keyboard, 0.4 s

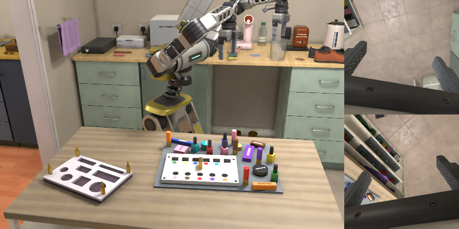R 254 441 1642, 0 100 0, 60 0 80, 110. L 560 412 1884, 0 100 0, 60 0 80, 110. Base. Camera 738, -1 42 91, 100 2 0

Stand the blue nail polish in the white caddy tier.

L> s1 B 10 0 0.8
